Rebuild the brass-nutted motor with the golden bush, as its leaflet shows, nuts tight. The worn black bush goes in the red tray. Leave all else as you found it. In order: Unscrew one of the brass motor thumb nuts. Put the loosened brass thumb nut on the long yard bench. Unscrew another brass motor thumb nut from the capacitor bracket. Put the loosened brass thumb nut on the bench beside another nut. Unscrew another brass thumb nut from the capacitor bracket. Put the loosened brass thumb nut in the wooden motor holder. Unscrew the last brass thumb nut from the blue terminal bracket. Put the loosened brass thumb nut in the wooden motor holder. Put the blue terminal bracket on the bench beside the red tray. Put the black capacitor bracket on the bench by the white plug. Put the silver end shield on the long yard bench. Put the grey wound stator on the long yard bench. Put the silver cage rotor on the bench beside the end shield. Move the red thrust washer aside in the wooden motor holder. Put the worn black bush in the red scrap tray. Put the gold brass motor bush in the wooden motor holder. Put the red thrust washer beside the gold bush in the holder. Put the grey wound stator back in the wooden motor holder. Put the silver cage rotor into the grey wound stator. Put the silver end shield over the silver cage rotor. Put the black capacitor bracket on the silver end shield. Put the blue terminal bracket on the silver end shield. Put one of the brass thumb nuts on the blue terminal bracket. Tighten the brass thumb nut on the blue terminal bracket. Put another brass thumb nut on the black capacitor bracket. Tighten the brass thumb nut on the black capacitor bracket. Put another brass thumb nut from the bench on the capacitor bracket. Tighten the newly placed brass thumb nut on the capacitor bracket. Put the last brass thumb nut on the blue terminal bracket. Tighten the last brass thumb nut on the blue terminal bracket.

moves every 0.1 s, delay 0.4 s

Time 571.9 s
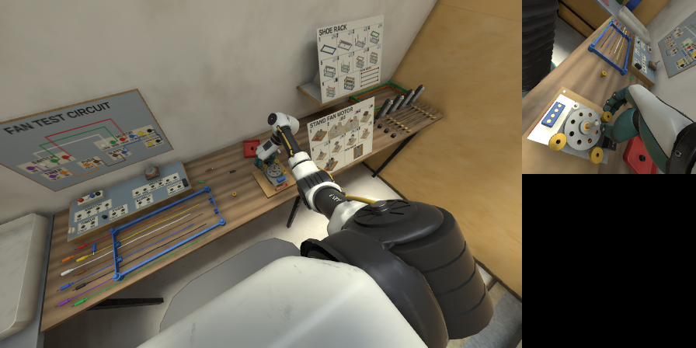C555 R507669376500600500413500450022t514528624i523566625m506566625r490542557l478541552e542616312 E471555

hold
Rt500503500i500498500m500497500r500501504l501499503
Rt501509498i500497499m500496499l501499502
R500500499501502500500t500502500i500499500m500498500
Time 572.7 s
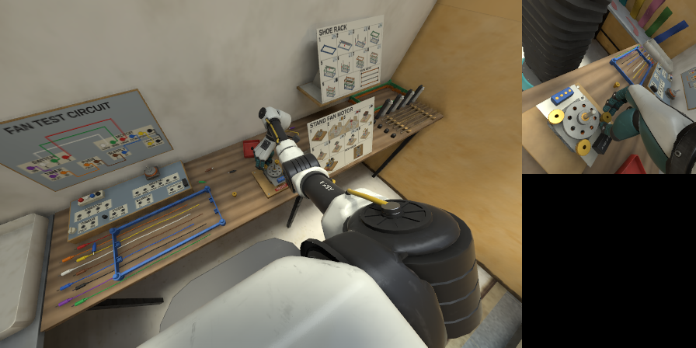C555 R507669376500600500432500426017t515531624i523564625m506564625r491540565l479539559e531607321 E471555

R499500497501556500500t505532484i498482493m500486494r500500497l501500497
R499500497501558501500t505529486i499483494m500487495r500500497
R498500498501559501500t505526488i499486495m501489495l500500498
R498500498500558501500t505521492i498489497m500491497r500500497l500500498
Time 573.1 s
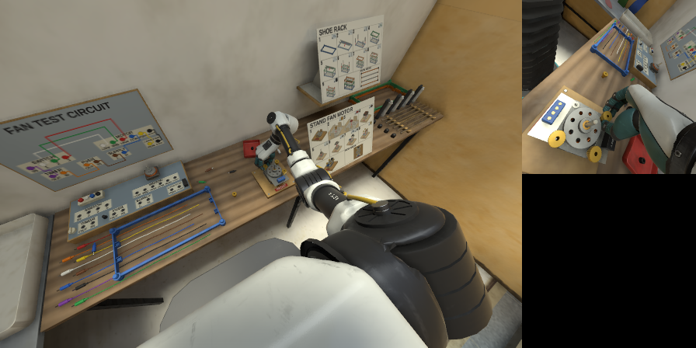C555 R507669376501600500407501462011t514535623i523563625m505560623r490540563l479539557e541615313 E471555

R498500498501557500500t504516494i498492497m500493497l500500498
R498500499501549500500t504511497i498494499m500496499r499501497l500501498
R498500499501529500500t503508498i499495499m500497499
Rt503507498l500501499
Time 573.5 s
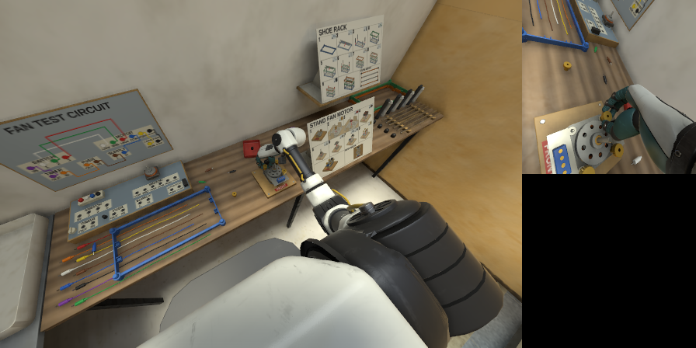C555 R507669376500600499412501548012t514535623i524563625m506561624r491540560l479539554e555628292 E471555

Rt503507498i499496499m500498499r500501499l500501499
Rt503506498
Rt503504499i499497499m500499499
R498501500500499499500t501502500i500499500m500499500
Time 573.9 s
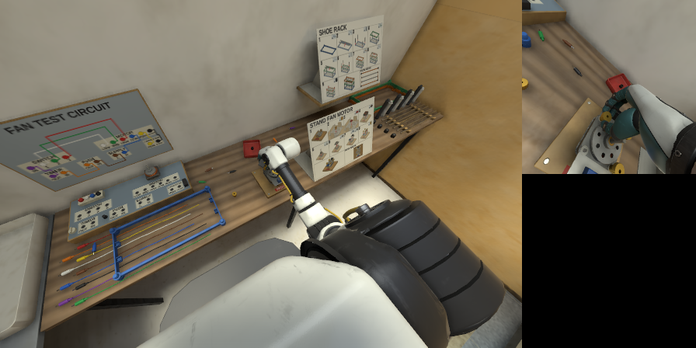C555 R507669376499600500442500581014t514534624i524563625m506562625r490541557l479540552e550633284 E471555

R499501500500497499500t500499500i500501500m500501500r500499500
R499501499500482500500t500498500i500503500m500503500
R500501499500462500500t500498500i500504500m500504500
R500500500500448500500t500498500i500502500
R500500501500443500500
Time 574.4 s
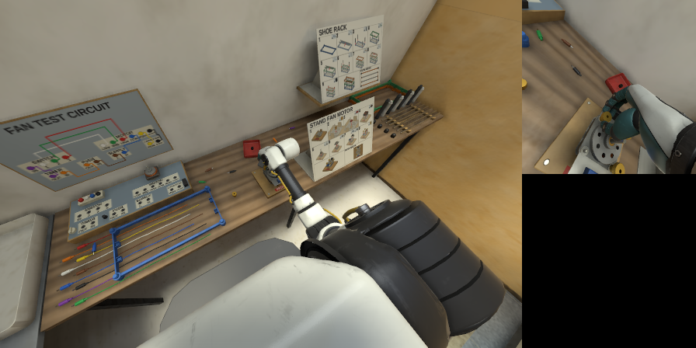C555 R507669376500600500442500581015t514532624i523563625m506562625r490542557l478541551e550633283 E471555

R500500501500441501500t500498500r500500502l500499502
R499500501499441501500t501498500r500501504l501498503
R499499500499443501500r500500504l501498505
R498499500499446501500l500500503
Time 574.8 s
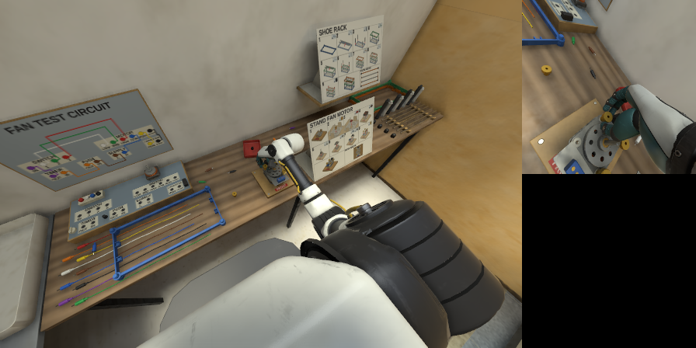C555 R507669376501600500409501541021t514530624i524567625m506566625r490541557l478541551e555627295 E471555

R499499500500451500500r500500502l500500502
R499499499500460500500r500500502l500500502
R499499498500476500500
Rr500500502l500500502
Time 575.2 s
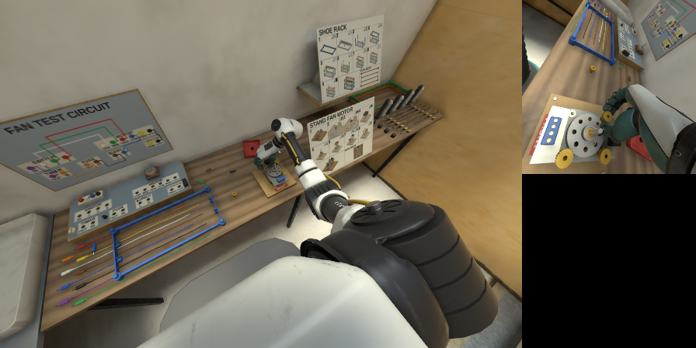C555 R507669376500600500404500473023t515528624i524567625m506566625r490541560l479539555e546619309 E471555

R500500498500498499500t500499500r500500502l500500502
Rr500500502
Rt500503500i500496500m500498500r500500502
R499501499500501500500t500504500i500495500m500496500
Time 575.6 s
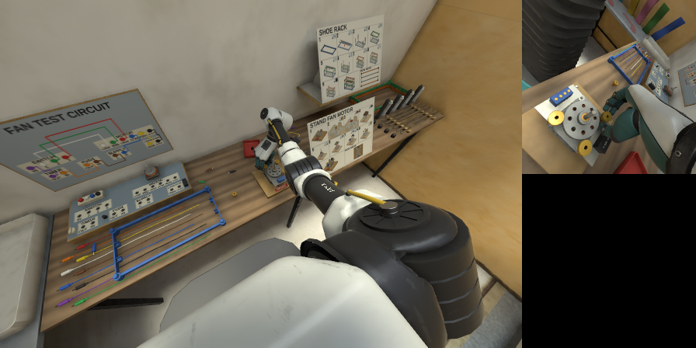C555 R507669376499600501431500427023t515528624i524567625m506566625r490541563l478539557e533608320 E471555

R500501499500503500500
R500501499500516499500t501508498i499496499m500497499
R500500500500533499500t503522492i498489496m500491496r500500497l501500498
R500501499500545500500m500491496
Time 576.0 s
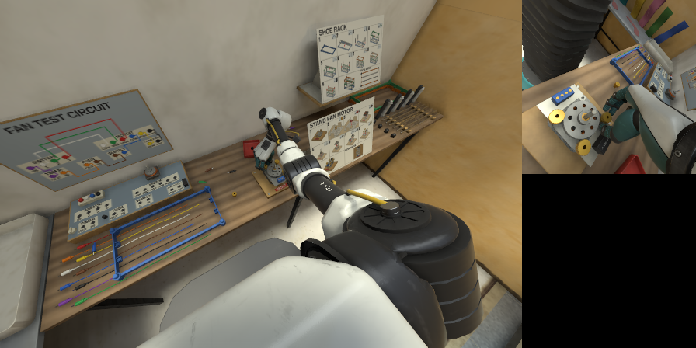C555 R507669376500600500433500426023t515528624i524566625m506566625r490541565l478539559e532608320 E471555

R500500498500551501500i498488496l501501497
R500500498500556500500t503522491i498486495m499490496r500500497
R499500498501558500500t503524490i498485494m499489495l501500498
R499500498501559500500r500500497l500500498
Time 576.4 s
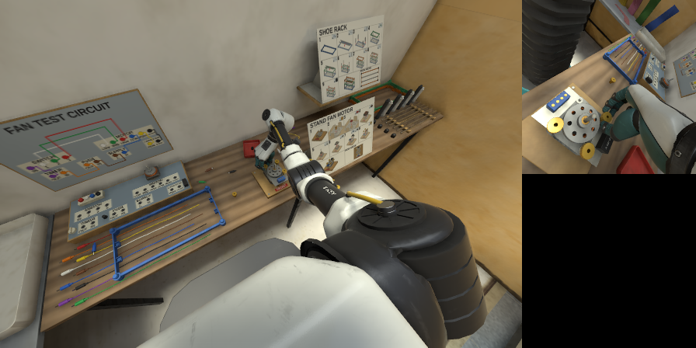C555 R507669376501600500414501449013t515534623i523562625m506561624r490541564l479539558e542616313 E471555

R498500498501558500500t503521491i498487495m500491496r500500497l500500498
R498500499501557500500t503519493i498489496m501492497l500500498
R498500499501547500500t503517494i498490497m501493497r500501497l500501498
R499500499501527500500t503516494i498491497l500501498
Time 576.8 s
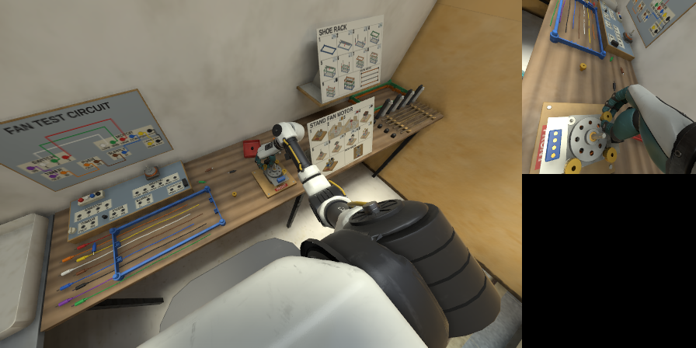C555 R507669376501600499401501512012t515534623i524562625m505561624r490541561l479540556e553624300 E471555

R499500500t503514496i498492498m500494498l500501498
R499500500t503511497i498493498m500494498r499501499
Rt502506499i498495499m500497499r499501499l500501499
Rt502505499i499497499m500498499
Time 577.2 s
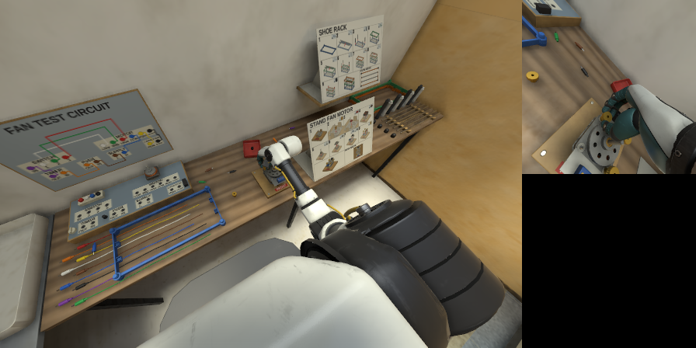C555 R507669376500600499435500576012t514534623i524561625m506561624r491541558l479540553e551632285 E471555

Rt500502499i500498499m500499499
R499501499500497500500t500500499i501500500m500501500r501499501l500499501
R499501499500480500500t500498500i500503500m500503500
R500501500500460500500t500497500m500503500
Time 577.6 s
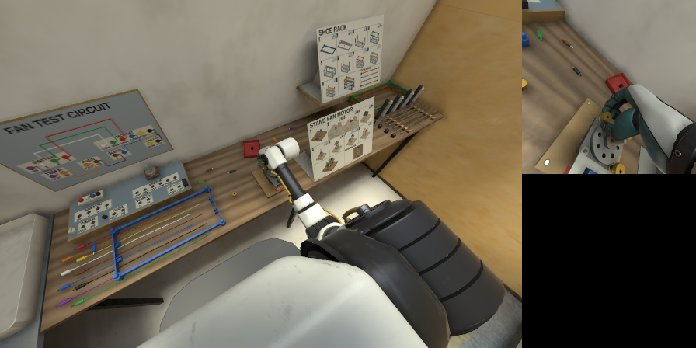C555 R507669376500600500442500581014t514533624i524562625m506561624r490542556l478542551e550633283 E471555

R500500500500447500500t500498500i500503500
R500500500500443500500m500501500
R500500500500442501500t500499500i500501500r500499502l501499502
R500500500500441501500t500498501l501498503
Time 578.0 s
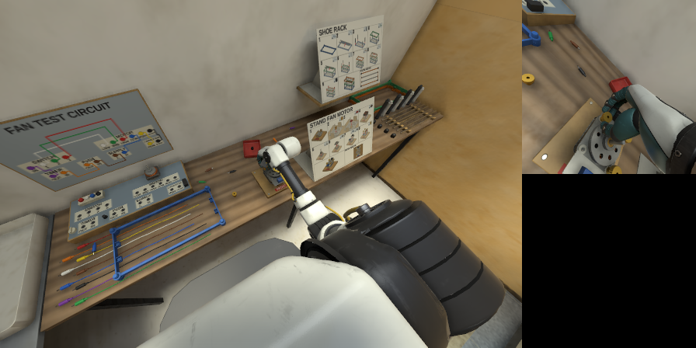C555 R507669376500600500423501564019t514531624i524564625m506565625r491541557l478541552e553631288 E471555

R499499500499442501500
R498499500499446501500r499501504l500500502
R498500500499451500500t501500500m500501501r499500504l500500502
R499500499499461500500t501500500r500499503
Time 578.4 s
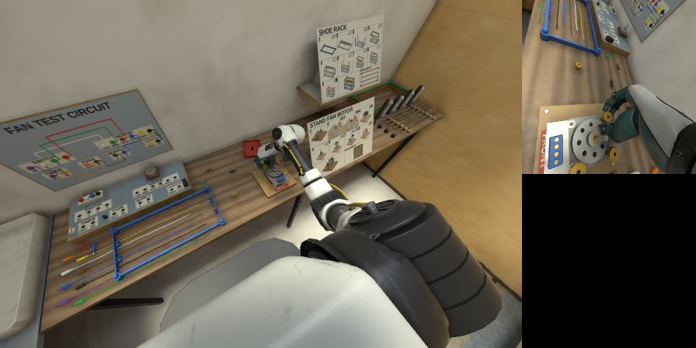C555 R507669376501600501400501501021t514529624i524566625m506565624r491540558l478540553e553624300 E471555

R499499498499478499500r500499503l500500502
R500500498500492499500r500500502
Rr500500502l500500502
R500500498
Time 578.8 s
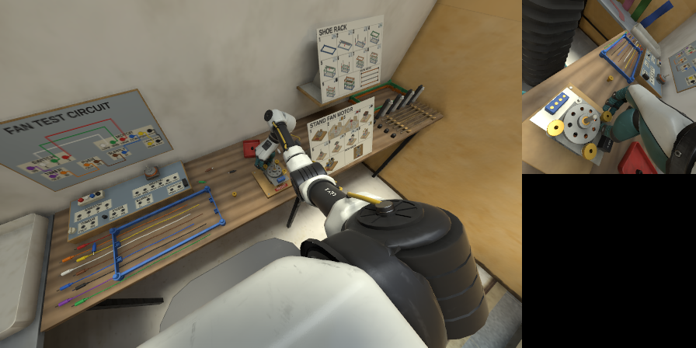C555 R507669376499600500424500435023t514528624i524566625m506566625r490540562l479539556e537612316 E471555

Rr500500501l501500502
hold
hold
hold
